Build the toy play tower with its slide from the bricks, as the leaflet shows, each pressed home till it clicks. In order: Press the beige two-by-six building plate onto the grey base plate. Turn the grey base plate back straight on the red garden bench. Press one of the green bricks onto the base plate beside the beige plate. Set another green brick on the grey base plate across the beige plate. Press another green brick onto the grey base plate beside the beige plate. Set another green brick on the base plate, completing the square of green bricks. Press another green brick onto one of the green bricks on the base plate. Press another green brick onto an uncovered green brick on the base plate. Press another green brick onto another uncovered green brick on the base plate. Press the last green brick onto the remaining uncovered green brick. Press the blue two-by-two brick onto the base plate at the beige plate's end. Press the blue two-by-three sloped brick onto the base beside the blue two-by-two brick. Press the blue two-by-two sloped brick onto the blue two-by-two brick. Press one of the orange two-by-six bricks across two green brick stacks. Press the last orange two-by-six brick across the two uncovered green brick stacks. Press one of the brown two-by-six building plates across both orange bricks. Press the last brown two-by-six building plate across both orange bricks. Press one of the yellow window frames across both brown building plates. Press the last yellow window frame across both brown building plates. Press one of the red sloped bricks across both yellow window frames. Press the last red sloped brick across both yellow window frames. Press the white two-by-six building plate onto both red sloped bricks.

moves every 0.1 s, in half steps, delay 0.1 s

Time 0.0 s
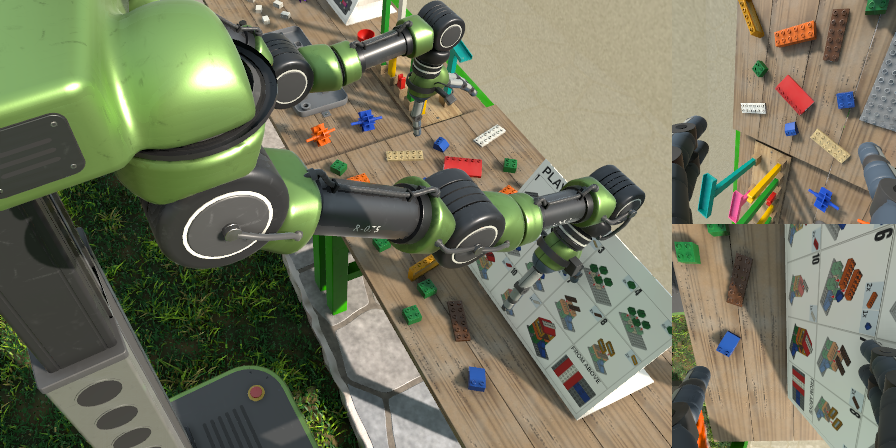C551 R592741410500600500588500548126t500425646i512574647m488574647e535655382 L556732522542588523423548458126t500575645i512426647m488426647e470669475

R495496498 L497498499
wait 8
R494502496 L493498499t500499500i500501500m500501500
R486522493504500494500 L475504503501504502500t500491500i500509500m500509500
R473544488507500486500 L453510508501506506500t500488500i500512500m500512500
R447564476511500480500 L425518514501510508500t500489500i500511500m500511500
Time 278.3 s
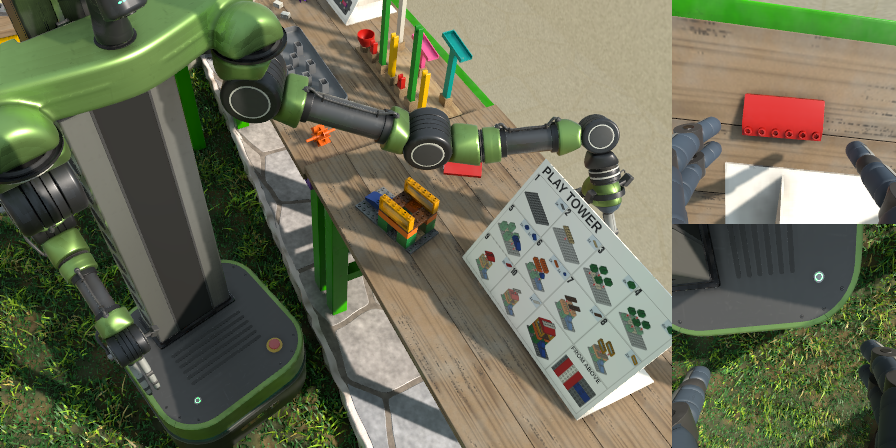C551 R371866429500600500565500424126t500425646i512574647m488574647e334768473 L638774473500600500544500410109t500564645i512438647m488437647e544727494

L499554503
L497568503
L497558503
L496540502
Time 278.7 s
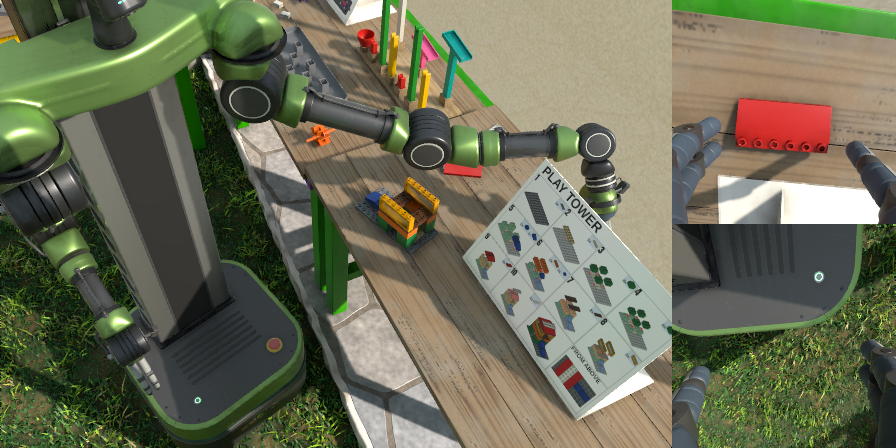C551 R371866429500600500565500424126t500425646i512574647m488574647e334768473 L638784473500600500544500410109t500564645i512438647m488437647e544728494

L497522499
hold
hold
hold
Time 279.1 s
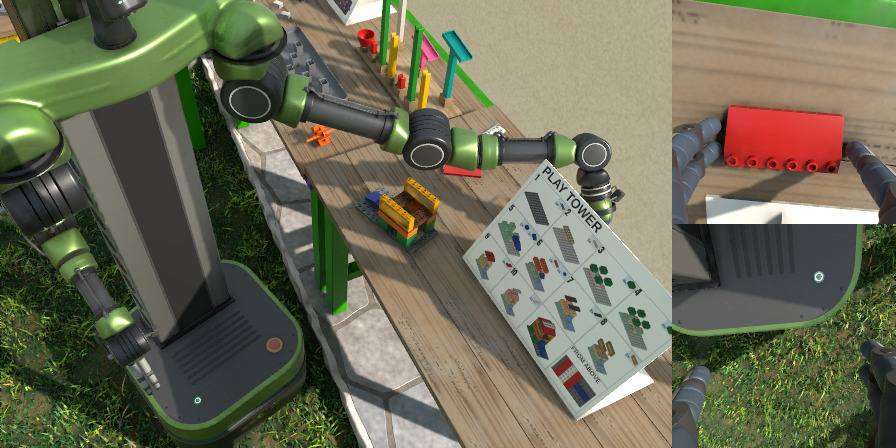C551 R371866429500600500565500424126t500425646i512574647m488574647e334768473 L638788473500600500544500410109t500564645i512438647m488437647e544727494

hold
hold
L496496502
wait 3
Lt500496500i500504500m500504500
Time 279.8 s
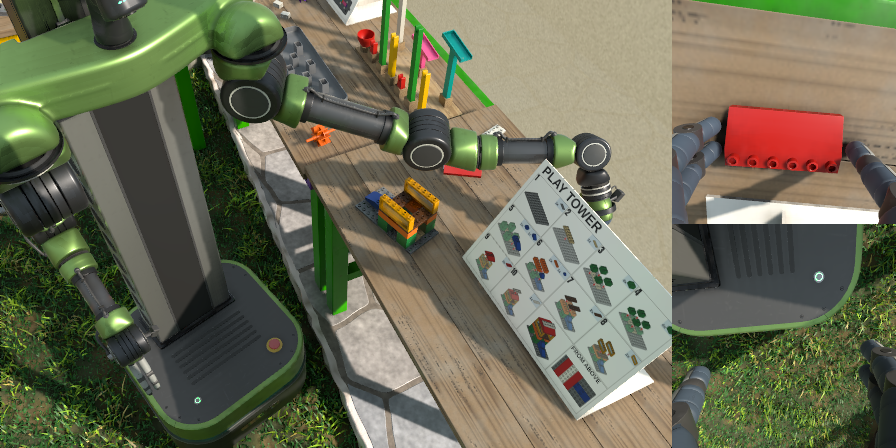C551 R371866429500600500565500424126t500425646i512574647m488574647e334768473 L638788473500600500544500410109t500564645i512438647m488437647e544728494

Lt500488500i500511500m500512500
Lt500488500i500511500
Lt500496500i500503500m500503500
Lt500486501i500510501m500510501
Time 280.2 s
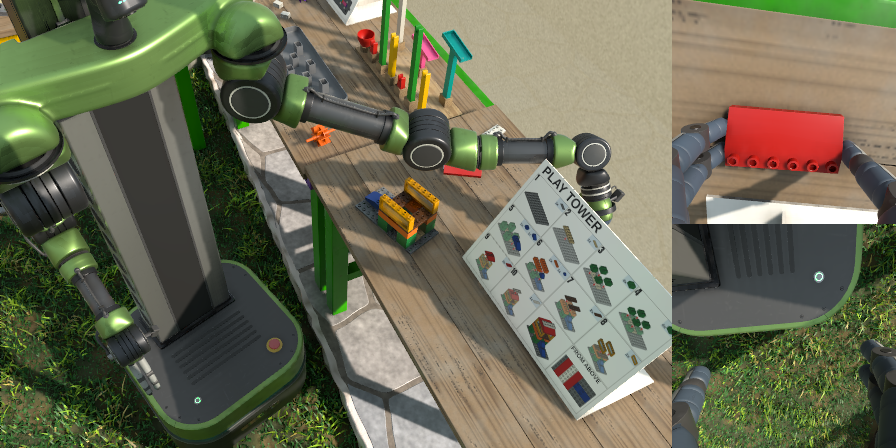C551 R371866429500600500565500424126t500425646i512574647m488574647e334768473 L638788473500600500544500410093t500556645i512445647m488445647e544728494

Lt500472499i500521500m500521500
L496496500t500465496i500527499m500527499
Li500527499m500527499
Lt500466495i500529498m500529498
Lt500469496i500528498m500528498
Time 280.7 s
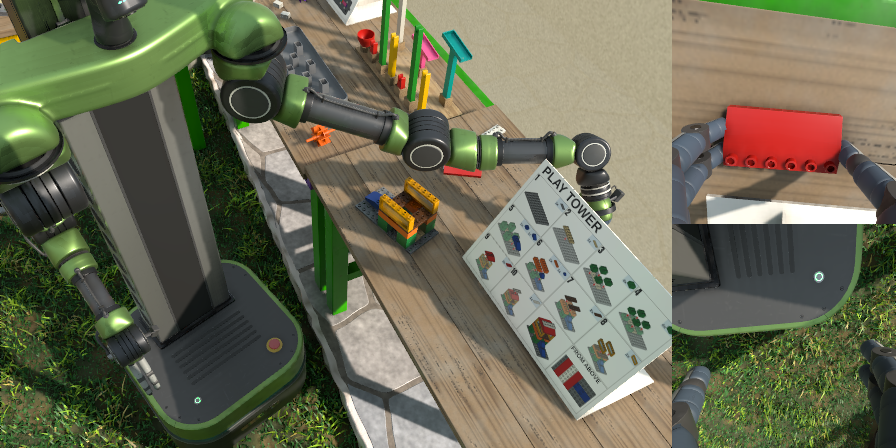C551 R371866429500600500565500424126t500425646i512574647m488574647e334768473 L638788473500600500544500410089t500552645i512446647m488446647e544728494

Lt500471497i500526499m500526499
Lt500473498i500525499m500524499
Lt500475499i500522500m500522500
R497494499 L498492501t500476499i500521500m500521500
R497484499e501484502 L498482501t500477499i500520500m500520500e500484500
R498470501e500470500 L498468501e500470500
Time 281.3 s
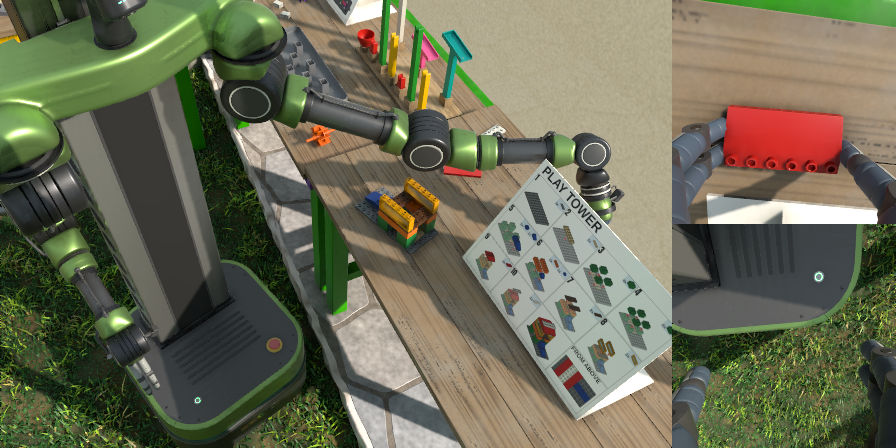C551 R371865429500600500565500424126t500425646i512574647m488574647e335767474 L638787473500600500544500410090t500553645i512446647m488446647e544728494

R498460501e499458498 L497454499e500458500
R498450501e497452499 L496444500e500456500
R497444499e498450501 L496440500e500452500
R497444499e498448501 L496442502e500450500
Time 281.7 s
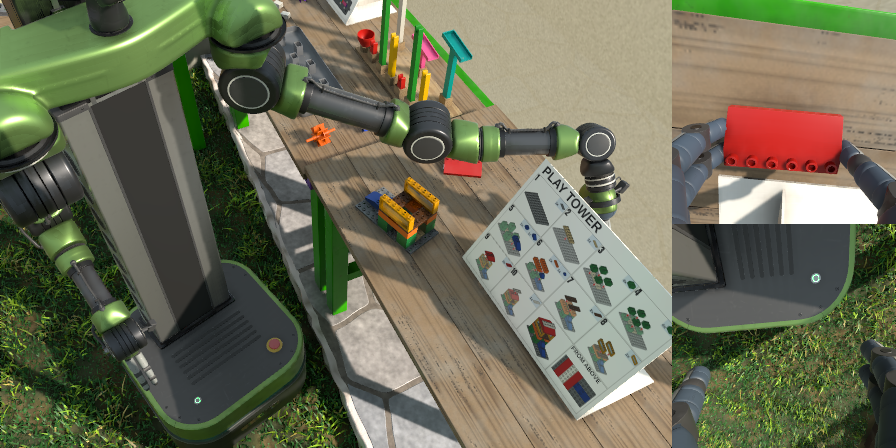C551 R371856429500600500565500424126t500425646i512574647m488574647e334759474 L638778473500600500544500410090t500553645i512446647m488446647e544720494

R498448501e500450500 L498446501e500448500
R498450501e499452498 L498448501e500450500
R500454500e499454498 L497450499e500452500
R499456498e499454498 L497452499e500452500
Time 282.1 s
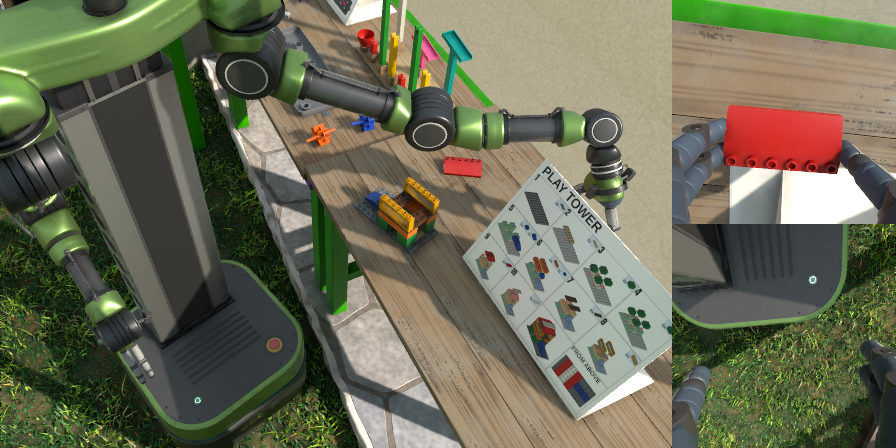C551 R371847429500600500565500424126t500425646i512574647m488574647e334750474 L638768473500600500544500410090t500553645i512446647m488446647e544711494

R499454498e499454498 L497452499e500452500
R497454499e499454498 L496452500e500454500
R498456501e499454498 L496452502e500452500
R498454501e499452498 L496450502e500452500
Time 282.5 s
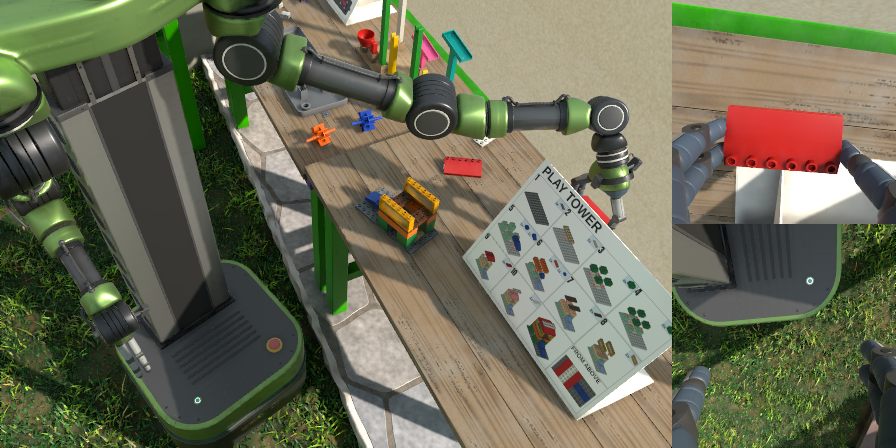C551 R371838429500600500565500424126t500425646i512574647m488574647e334742474 L638760473500600500544500410090t500553645i512446647m488446647e544703494

R498452501e500452500 L498448501e500450500
R497454499e500454500 L497452499e500452500
R497456499e502454499 L497454499e500454500
R497456499e499454498 L496452500e500454500
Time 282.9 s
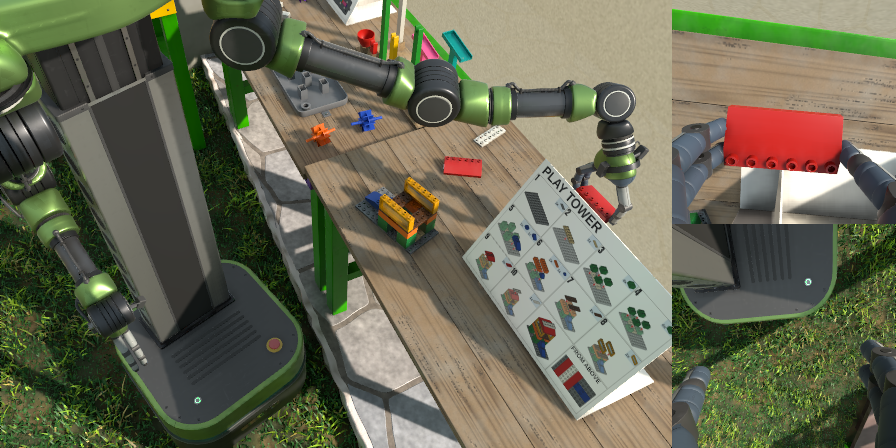C551 R371830429500600500565500424126t500425646i512574647m488574647e334733474 L638752473500600500544500410090t500553645i512446647m488446647e544694494

R498454501e499452498 L496450502e500452500
R498452501e499452498 L496448502e500450500
R498452501e499452498 L498450501e500450500
R497458499e501454497 L497454499e500450500
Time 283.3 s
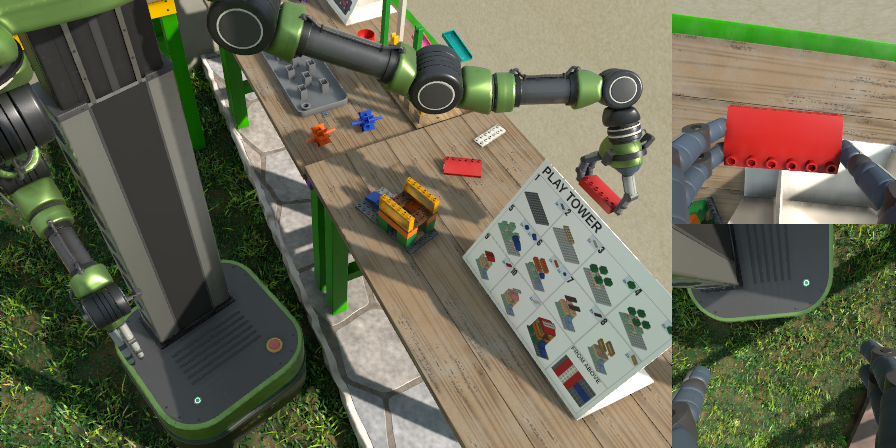C551 R371821429500600500565500424126t500425646i512574647m488574647e334724474 L638743473500600500544500410090t500553645i512446647m488446647e544686494

R497470499e502460495 L497466499e500452500
R497482499e502474495 L496478500e500468500
hold
hold
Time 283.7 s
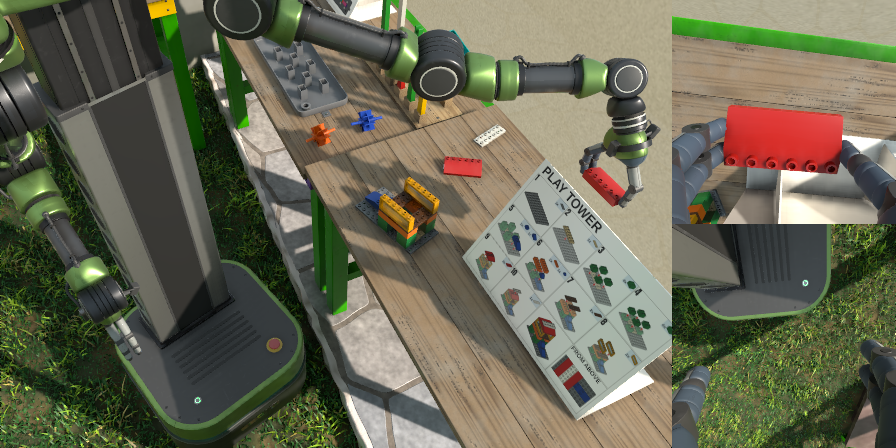C551 R371817429500600500565500424126t500425646i512574647m488574647e335719474 L638739473500600500544500410090t500553645i512446647m488446647e544680494

L498496501
hold
hold
L496494502501502497500
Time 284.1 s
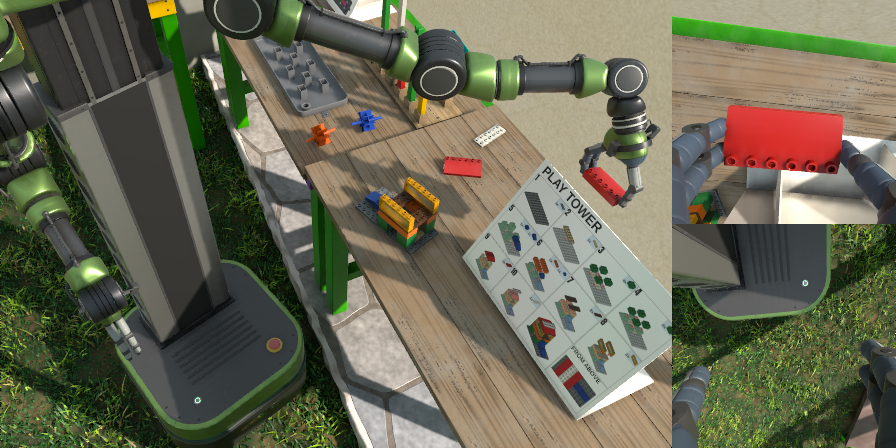C551 R371817429500600500565500424126t500425646i512574647m488574647e335719474 L638739473500600500544500410090t500553645i512446647m488446647e544679494

L494490505508510494500
L492484512517522490500
L488474521529538482500
L483464530540550477500
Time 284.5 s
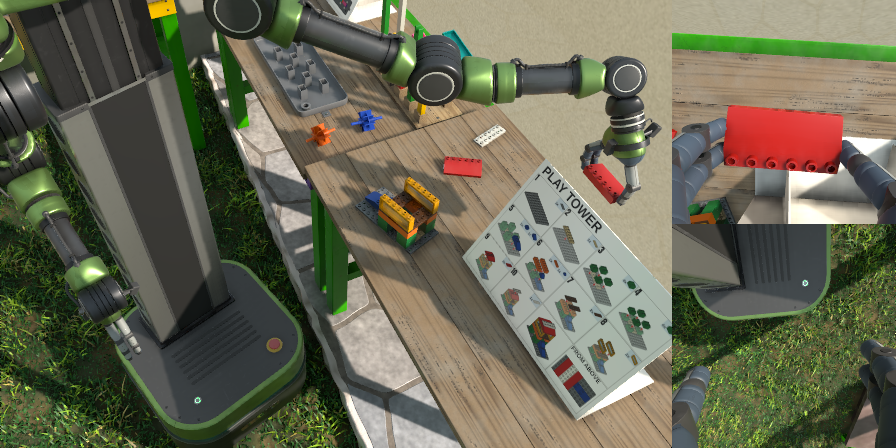C551 R371817429500600500565500424126t500425646i512574647m488574647e335719474 L637737476507599509533506406090t500553645i512446647m488446647e542685493

L477452537549558473500
L474442545556562473500
L474440549557566472500
L475440551560568473500
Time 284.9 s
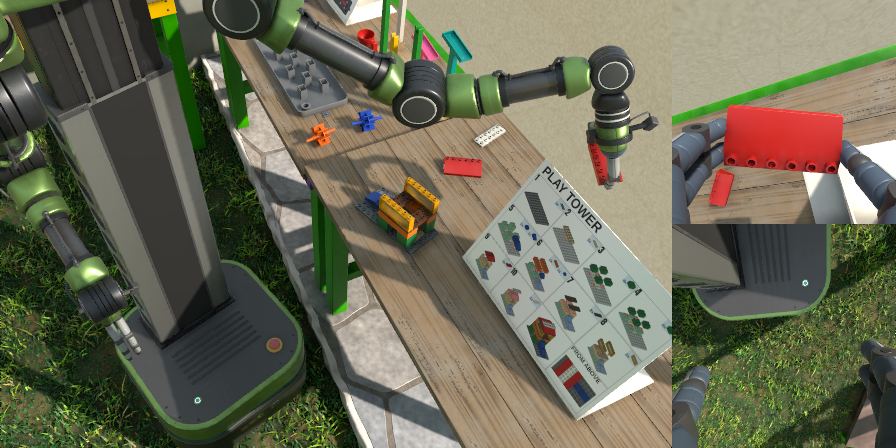C551 R371817429500600500565500424126t500425646i512574647m488574647e335719474 L634728484532589532499534406090t500553645i512446647m488446647e534698491

L476444548560570473500
L475450546558570474500
L472460541559570475500
L469468538560570477500
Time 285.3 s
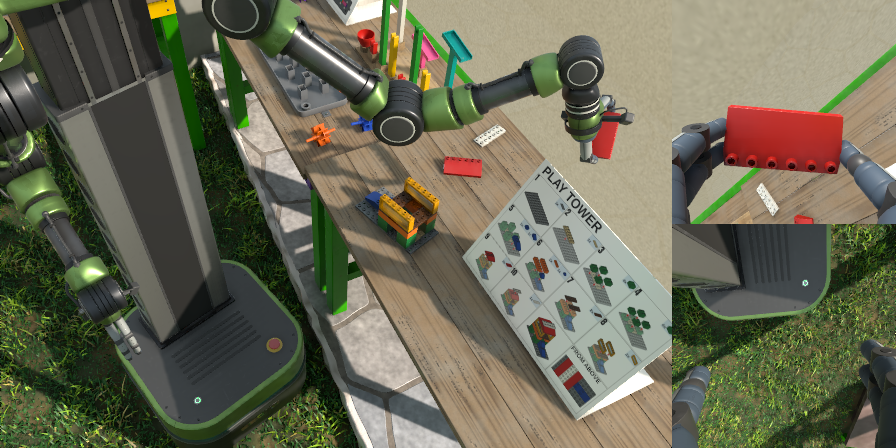C551 R371817429500600500565500424126t500425646i512574647m488574647e335719474 L631718493563567540471567432090t500553645i512446647m488446647e525709491

L464474532562572481500
L460478527561570485500
L454482521564570491500
L451484518566568496500
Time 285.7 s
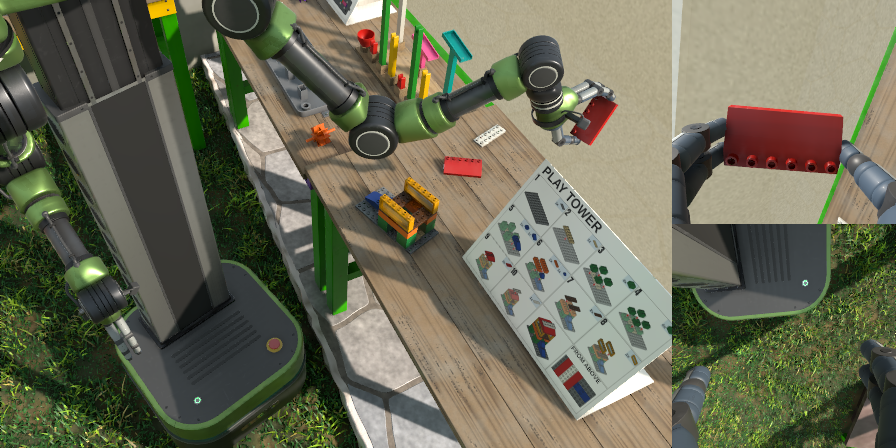C551 R371817429500600500565500424126t500425646i512574647m488574647e335719474 L625714498585545527459589479090t500553645i512446647m488446647e513720493

L445490514569566502500
L444494512571562507500
L439498510572560514500
L438502508572560518500
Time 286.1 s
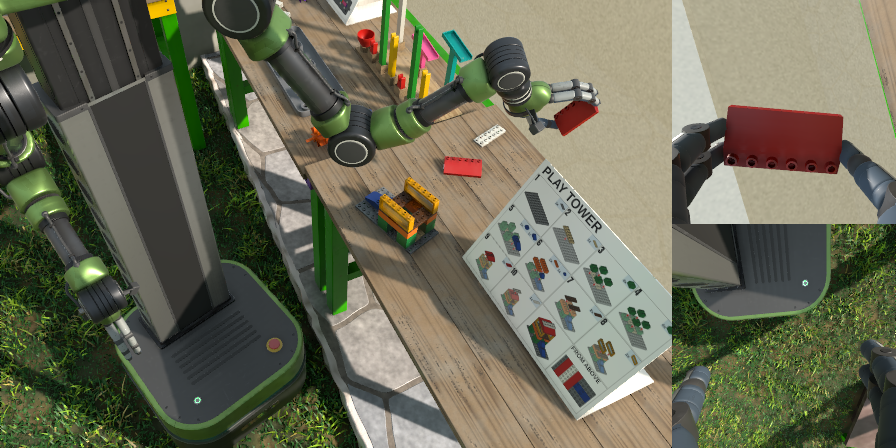C551 R370817429500600500565500424126t500425646i512574647m488574647e335719474 L616713500591540509459585535090t500553645i512446647m488446647e503727495

L432508504569562521500
L429514503565564523500
L425518499562568525500
L425520494561570527500
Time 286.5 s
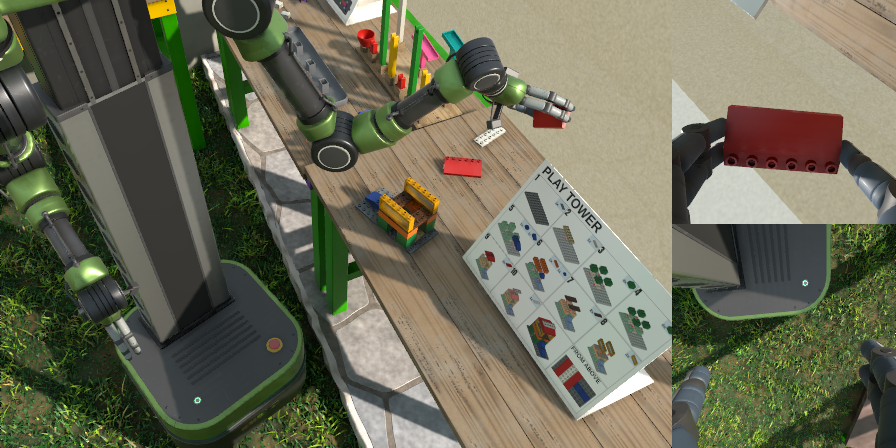C551 R370817429500600500565500424126t500425646i512574647m488574647e335719474 L603715500585551492474556579090t500553645i512446647m488446647e494732496

L428520486556570532500
L433518482553570535500
L435520479549568541500
L436522476550568548500
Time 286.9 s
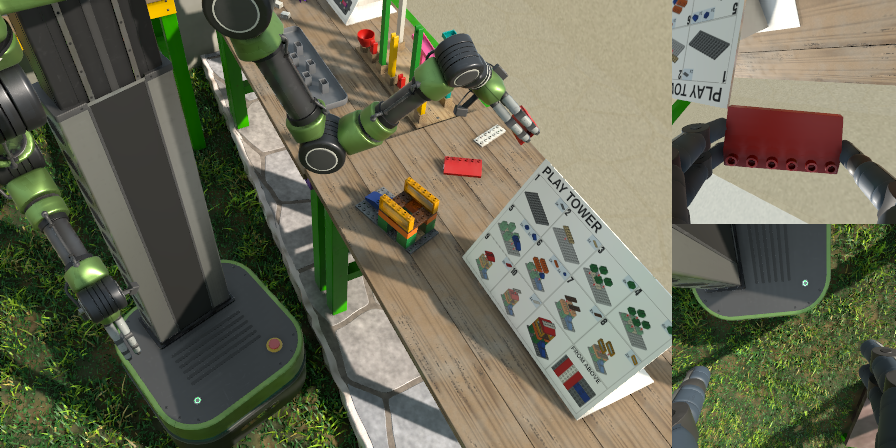C551 R370817429500600500565500424126t500425646i512574647m488574647e335719474 L590720498566573480506522597090t500553645i512446647m488446647e490734496

L432528471548564553500
L425536470545562556500
L411552468540558554500
L397566467536556552500
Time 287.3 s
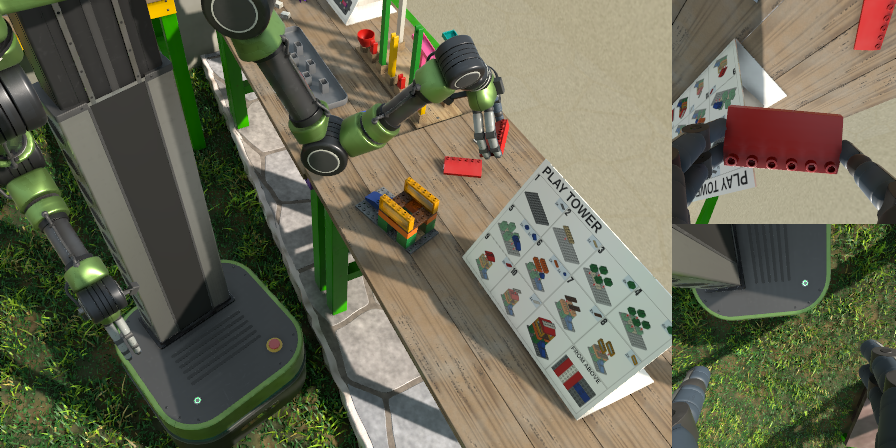C551 R370817429500600500565500424126t500425646i512574647m488574647e335719474 L576727493530594485540502592090t500553645i512446647m488446647e491733494

L388578471528548542500
L386584477523542531500
L385588484516534521500
L385586488511530515500
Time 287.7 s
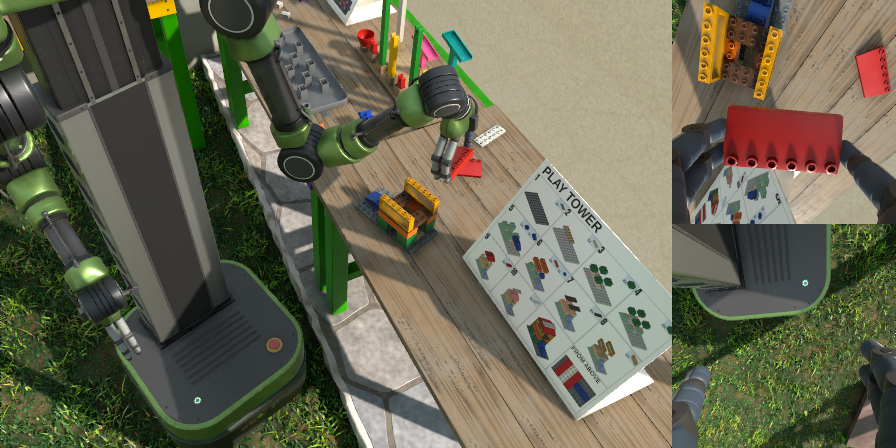C551 R370817429500600500565500424126t500425646i512574647m488574647e335719474 L555742489506600496564499577090t500553645i512446647m488446647e474738494

L395574495507524510500
L409558497503520507500
L429540499502516504500
L450528501502510504500
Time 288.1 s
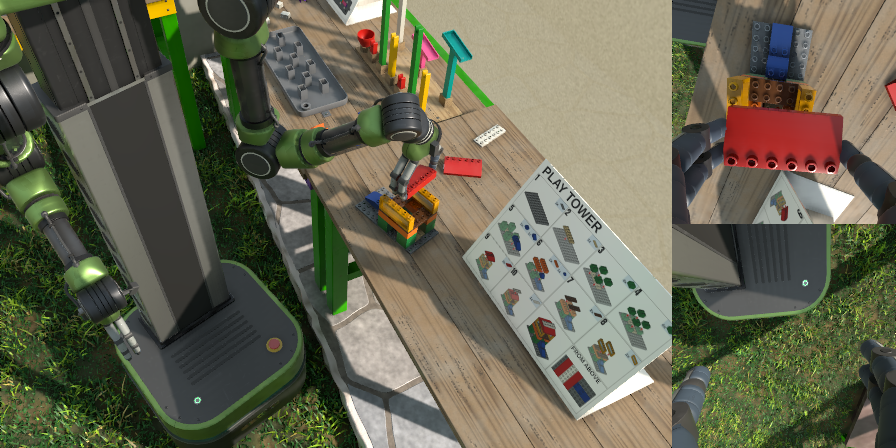C551 R370817429500600500565500424126t500425646i512574647m488574647e335719474 L538754488501600500574500568090t500553645i512446647m488446647e453740500

L471516500501506502500
hold
hold
hold
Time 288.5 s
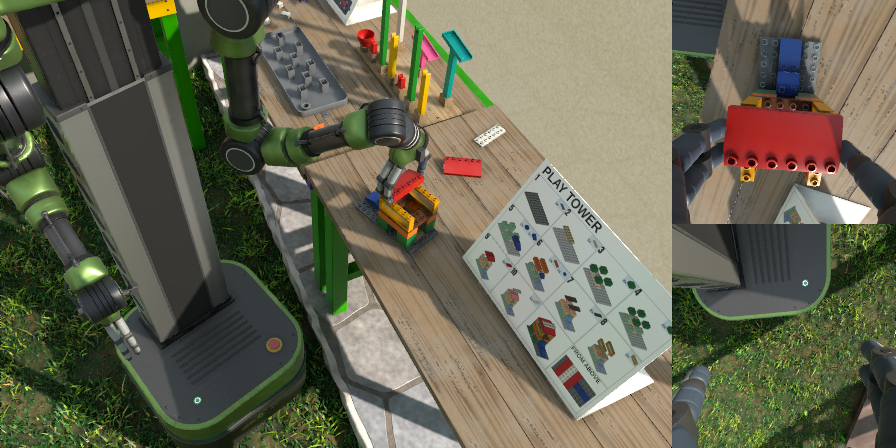C551 R370817429500600500565500424126t500425646i512574647m488574647e335719474 L535756488500600500575500566090t500553645i512446647m488446647e449740501

R500500500
hold
L500500500
L503502501
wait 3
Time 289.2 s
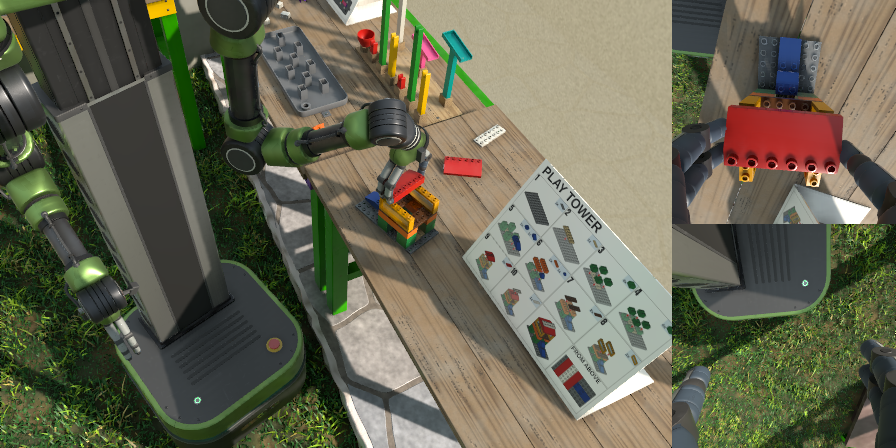C551 R370817429500600500565500424126t500425646i512574647m488574647e335719474 L535756488500600500575500566090t500553645i512446647m488446647e449740501

L499506498
L502512499
L502516499501500502500
L502514499
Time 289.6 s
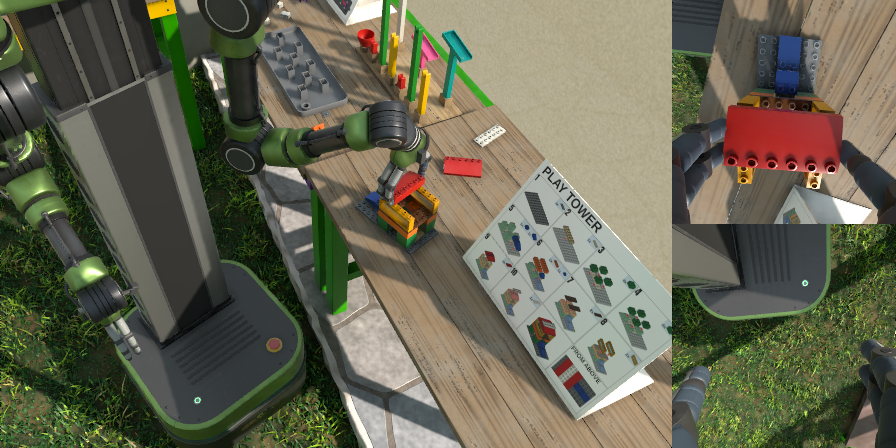C551 R370817429500600500565500424126t500425646i512574647m488574647e335719474 L535758488500600500575500566090t500553645i512446647m488446647e449740501

L501510497
L499506498
L500506500
L498506501
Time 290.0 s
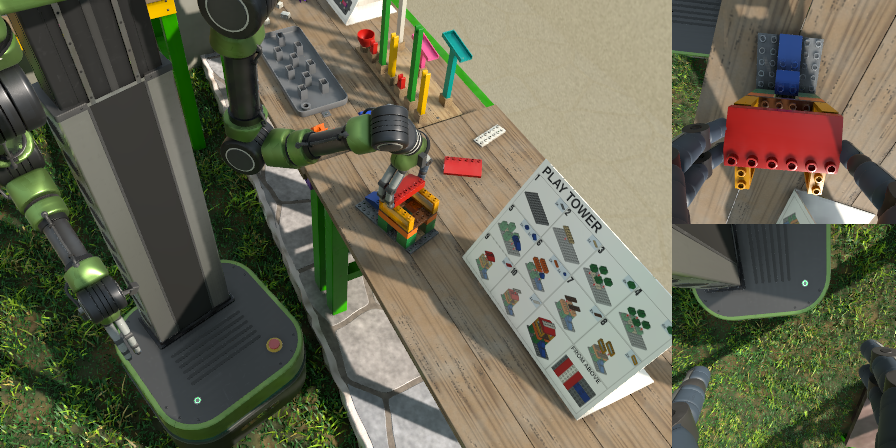C551 R370817429500600500565500424126t500425646i512574647m488574647e335719474 L535760488499600500575500566090t500553645i512446647m488446647e449740501

L498512501
L498518501
L498518501
hold
